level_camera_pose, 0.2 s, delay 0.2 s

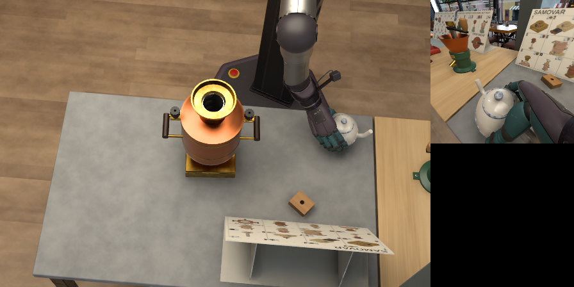R 434 1735 878, 56 82 11, 19 0 -98, 96, tips 16 -13 122, 21 105 124, 3 104 125, -13 98 121, -28 96 106. Base. Camera 2571, 3 90 43, 100 -3 0
R608934470556582511519500402096t500500500i500500500m500500500r500500500l500500500 B500500500

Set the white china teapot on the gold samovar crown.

R604915467558582499499499400087t496543501i499468503m502479501r501491501l500500501
